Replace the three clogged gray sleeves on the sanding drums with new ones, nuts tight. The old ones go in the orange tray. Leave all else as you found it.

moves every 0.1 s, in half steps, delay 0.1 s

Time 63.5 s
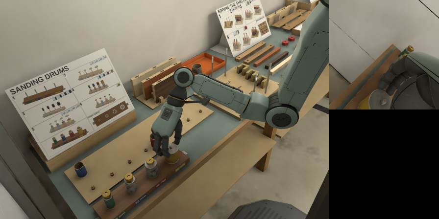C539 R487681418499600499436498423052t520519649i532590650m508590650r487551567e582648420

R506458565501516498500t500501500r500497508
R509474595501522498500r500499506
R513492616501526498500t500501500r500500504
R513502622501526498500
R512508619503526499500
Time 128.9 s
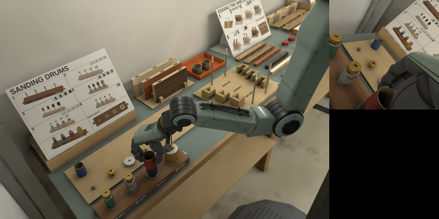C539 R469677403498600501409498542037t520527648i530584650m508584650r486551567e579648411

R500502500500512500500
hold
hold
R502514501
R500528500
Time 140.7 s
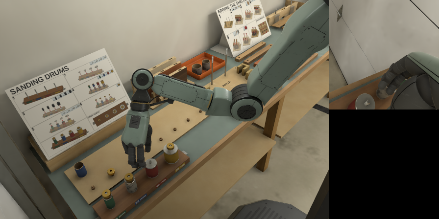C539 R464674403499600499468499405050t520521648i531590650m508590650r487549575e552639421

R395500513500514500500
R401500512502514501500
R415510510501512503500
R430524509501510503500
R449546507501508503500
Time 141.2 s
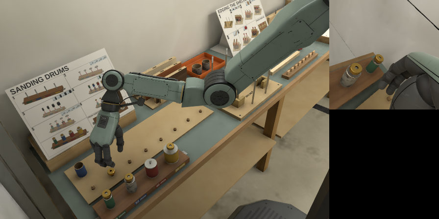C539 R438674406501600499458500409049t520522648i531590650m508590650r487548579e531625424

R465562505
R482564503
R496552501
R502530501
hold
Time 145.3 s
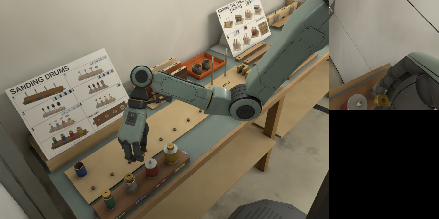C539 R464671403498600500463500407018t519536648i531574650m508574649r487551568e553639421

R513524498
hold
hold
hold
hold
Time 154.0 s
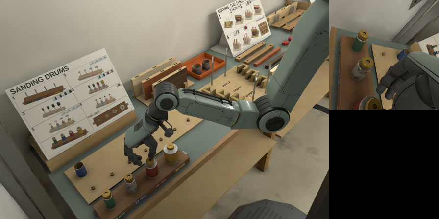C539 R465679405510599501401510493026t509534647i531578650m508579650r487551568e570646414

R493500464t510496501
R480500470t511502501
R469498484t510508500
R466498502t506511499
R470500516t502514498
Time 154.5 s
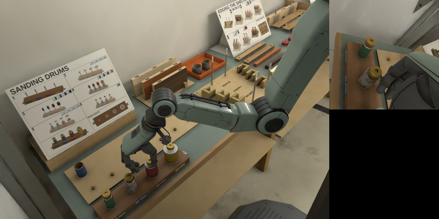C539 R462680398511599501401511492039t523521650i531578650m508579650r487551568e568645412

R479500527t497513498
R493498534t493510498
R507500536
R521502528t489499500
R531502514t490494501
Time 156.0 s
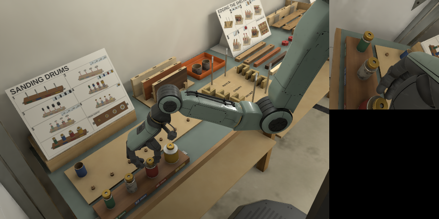C539 R467680402511599501401511493034t520526649i531578650m508579650r487551568e572646413

R474500475t500506499
R468500483t500508498
R461498498t499510498
R460498514t498510498
R473498533t497507499
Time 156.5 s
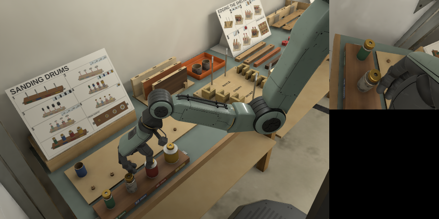C539 R459680398511599501401511493029t522531648i531578650m508579650r487551568e565644412

R493500542t498501500i500502500m500501500r500499503
R515500538t499498501r500499506
R531500529t500497501m500501500r500497508
R535500509m500501500r500499507
R535502490t501495501
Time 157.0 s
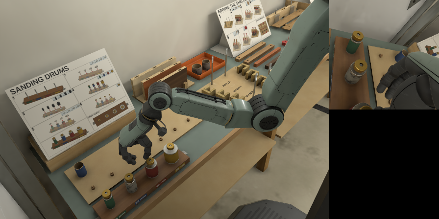C539 R461680407510599501401510493025t518536647i531580650m508580650r487548575e566645414

R529502476t502494502r500500502
R524502470500500500500t505493502
R526500477498500512500t509495502
R528500486498500520500t511499501
R518500495499500516500t506502500
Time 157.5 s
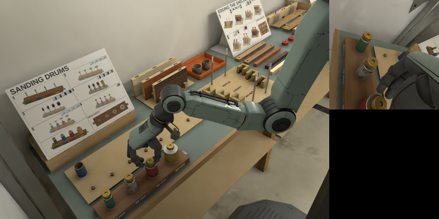C539 R467680403507600501401507492034t517527649i531580650m508581650r487548578e575647413

R506500502t500503499r500500501
Rt497503499
hold
hold
hold
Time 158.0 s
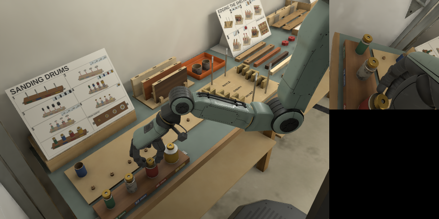C539 R469680402499600500400499492030t520531649i531580650m508580649r487548579e581648414

R502500501t500503500i500496500m500497500r500500501
R502500501500502500500t500505500i500494500m500496500
Ri500494500m500495500
Rt500504500i500494500m500496500
R500500500500502500500t500499500i499499499m500495500
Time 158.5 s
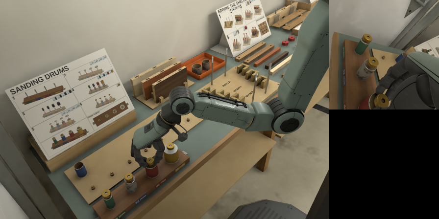C539 R469680403499600500400499493022t520535649i531576651m508576650r487548580e581648414

R500500500500504500500t500506498i499495498m500498499
R502502501501510498500t502520494i498489496m500493496r500500497
R502502501501518498500t503532488i498483494m499487493r500500496
R502502501500532500500t504534486i497481493m499485493
R500502500500542500500t505534487i496480493r500500496
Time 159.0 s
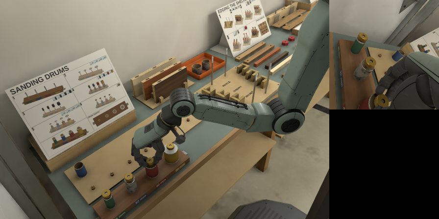C539 R469680402499600500400499504018t519537648i532574650m508574649r487548576e581648413

R500500500501544498500i496484494
R499500502501544498500m499484493r500500497
R499500502500544500500t509533487r500501497
R501500503500540500500
R501500503501524498500m500484493r500501497
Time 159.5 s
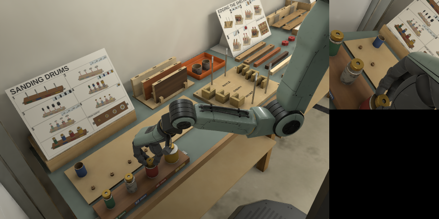C539 R469680402499600500409499540017t516538648i531572649m507575649r487549572e580648411

hold
Rt510533487r500501498
hold
Rt508525491i498488496m500487495
Rt503509498i499496499m500496499
Rt500499500i500501500m499500500r500499501
R501500503500500500500m499500500
Ri500501500m500500499
Rt500500499m500501500
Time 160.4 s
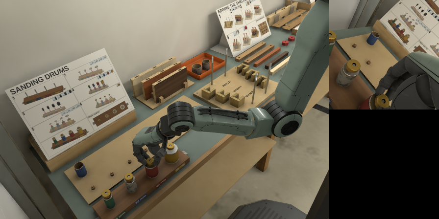C539 R469680402500600500413500550021t515535648i531574650m507577650r487550569e578648410

R502498501t500498500i499503500m500503500
R502486501t501494500i499507500m500506500r500500503
R498470499500504500500t503495501i499507500m501505500r500499506
R483462486500522500500t503497501i500505500m501502500r500499507
R467466471500542500500i500501500r500499506
R456480461501558498500t501501500r500500504
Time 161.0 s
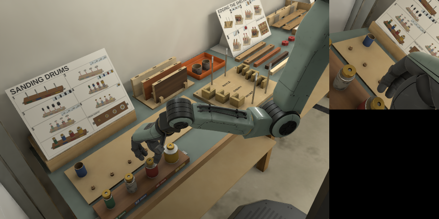C539 R468674402499600500417500556033t518530649i530582650m508582650r487548575e574647408

R451492457501566498500t501501500
R453496458500564500500
R458500461500558500500r500500501
R464512468500548500500
R471524474500540500500
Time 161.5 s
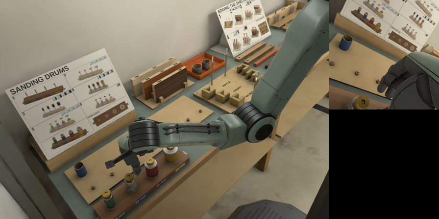C539 R456672391500600500461500592032t519531649i530582650m508582650r487548579e549636395

R482534484500524500500
R493534496
R502522501
R502506501
hold
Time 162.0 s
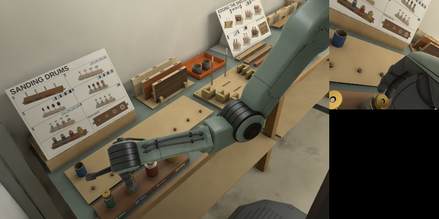C539 R451680387500600501480500598032t519531649i530582650m508582650r487548580e541630391

hold
Rt500502500m500499500
Rt500505500i500496500m500496500
Rt500505500m500496500
Rt500505500i500496500m500495500
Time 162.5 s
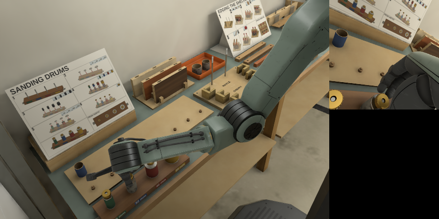C539 R451680387500600500480500598030t519532649i530582650m508581650r487548580e541630391

Rt500504500i500496500m500495500
R500500500500498500500t500499500i500496500m500499500
Rt501506498i500498499m500498499
R500502500500496500500t502519495i499494498m499492497r500500497
R500500500500490500500t503529490i498489496m499488495r500500496
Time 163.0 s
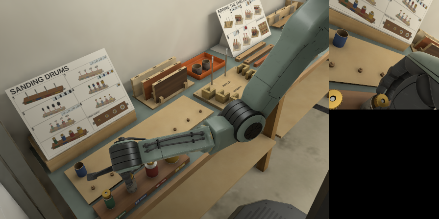C539 R451680387500600500479500598023t519535649i531576650m508577650r487548580e541630391

R500500500500480500500t502522493i499491497m500490496
R499500502500456500500t502524492i499489497m500489496r500500497
R499500502500436500500t502526490i498488496m500487494r500500497
R499500502499428502500t502529489i498487496m499486494r500500497
R499500502499426502500r500501497
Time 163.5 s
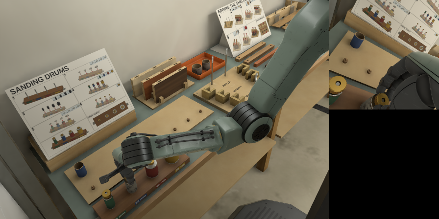C539 R452680387500600500449500586018t521538648i531575649m508575649r487548574e549636395

R499500502500428500500r500501497
R497500501500432500500r500501497
R497500501497434501500
R497500501497436501500t501529489m501488495r500501498
R497500501499440502500
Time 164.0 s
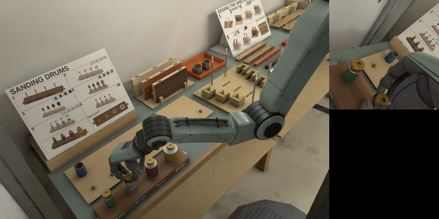C539 R452680387500600501406500535017t521538648i531575649m507575649r487550570e562643404

R497500501499446502500
R498500499498466499500t500529489r500501499
hold
hold
hold
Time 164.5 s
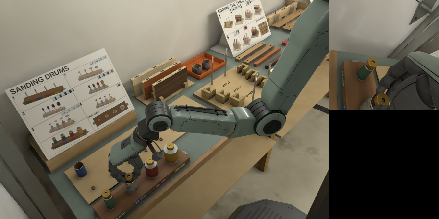C539 R452680387500600500400500497018t521538648i531575649m508575649r487551568e564644408

Rt500515495i499494498m500494497
R494500498t501500500i500499500m500499500
R484500499500500487500t500499500i500501500m500501500
R473500500500500479500
R471502512501502484500t500502499i500502500m500502500
R474500521500502494500i500502500m500502500
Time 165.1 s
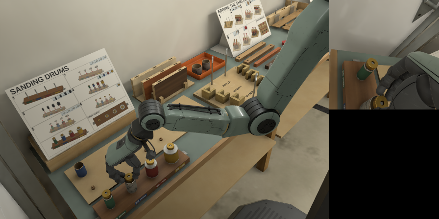C539 R451679387506600500400506496025t521532650i531575649m508575649r487551568e557641407

R472498521t499508498i500504500m500504500
R467498512t498513497i500502500m500503500
R463498497t500516497
R467498479t504517497i500499500
R483500467t507512498
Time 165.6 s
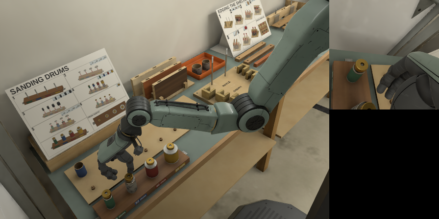C539 R443680391510599501401510497031t515529648i531579649m508580649r487551568e550638408

R498500466
R515498473t501496501i500501500r500499503
R523498482t499492502r500499506
R527502494t498492502r500499506
R530504505t497489502r500499506
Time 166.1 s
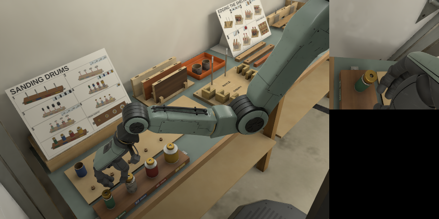C539 R443679384510599501401510497020t522540647i531579649m508580649r487551569e550637405

R529504520t495487503
R521504532t493486502r500499502
R507502538t491488502
R490502539t489496500
R475502526t492502499
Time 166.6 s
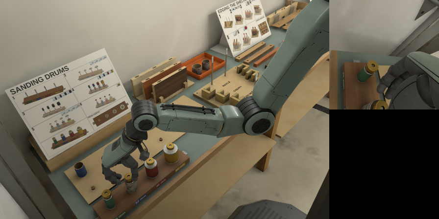C539 R449679386510599500401510497035t524526650i531579649m508580649r487549577e555640407

R468500509t496505499
R471498493t500506499
R476498482t503507500
R488498473t506508500
R498500466t509507500
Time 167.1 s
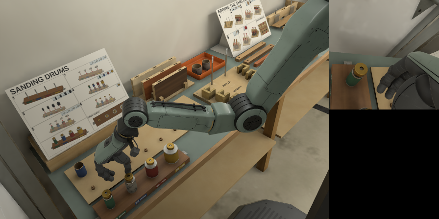C539 R441680390511599501401511497034t510526648i531579649m508580649r487549577e548637407

R513502466t511503500
R524502470t514499501
R534502486t510494502
R537504503t506492502
R527502521t500492501
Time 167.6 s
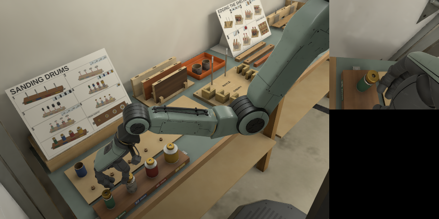C539 R444679383510599501401510497023t524538648i531579649m508580649r487549577e551638405

R516502530t497494501
R500500532t494496501
R490500532t492499500
R477500526t490504499
R468500515t490509498
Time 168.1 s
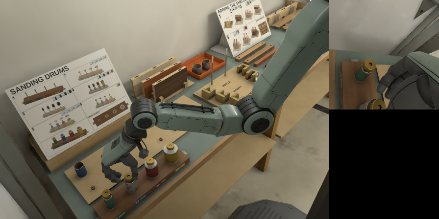C539 R448679388511599500401511497039t527522650i531579649m508580649r487549577e554640407

R463498497t493514498
R468498481t499515498
R483498469t504513499
R498498466t507508499
R514500469500500500500t508503500
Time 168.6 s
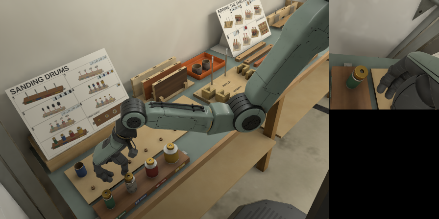C539 R441679388511599500401511497025t512535647i531579649m508580649r487549577e548637407

R524500476t508498501
R531502489t505494502
R532502506t503491502
R527502519t500488503
R518502529t496487503
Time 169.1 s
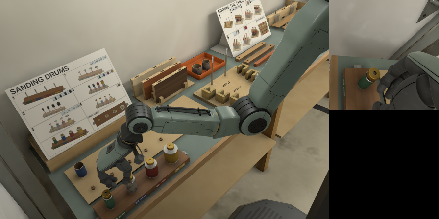C539 R446679383510599500401510497019t526542647i531579649m508580649r487549577e552639405

R504502535t492488502
R490502537t489492501
R476502528t488500499
R466500514t491506499
R466498495t495510498
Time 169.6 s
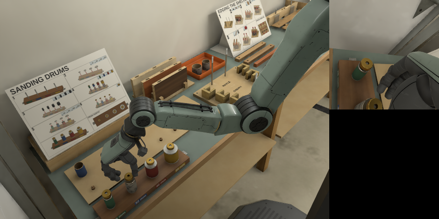C539 R447679390511599500401511497040t519520650i531579649m508580649r487549577e553639408

R473498481t500511498
R484498472t504511499
R496498465t508508499
R511498466t511505500
R524500472t513500501
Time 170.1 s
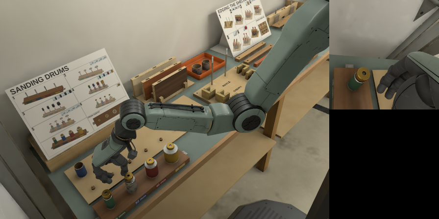C539 R441679387511599501401511497025t509536646i531579649m508580649r487549577e547636406

R533502488t509495502
R536502505t505492503
R529502522t501490503
R522502528t497490502
R512502523t494491501
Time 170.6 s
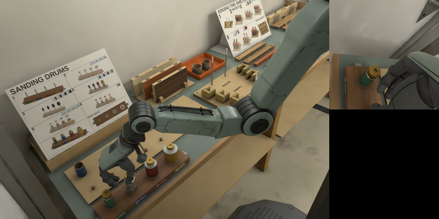C539 R448679384510599500401510497024t528536648i531579649m508580649r487549577e553639406

R505502512t492495501
Rt493499500
Rt495501500
R497500501t496503499
R489500513
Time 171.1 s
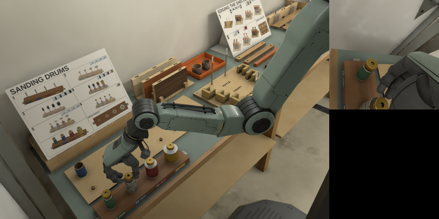C539 R450679387511599500401511497034t520527650i531579649m508580649r487549577e555640407

R480498523t498505499
R472498521t499507499
R467500510t500509499
R468500494t502510499
R473498479t504510499
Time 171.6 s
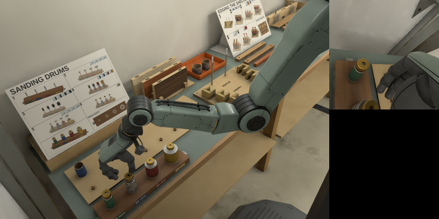C539 R446679391511599501401511497035t515525649i531579649m508580649r487549577e551638408

R484498470t506508499
R498500466t508505499
R514502469t508500500
R524502478t505496501
R530500491t503494501
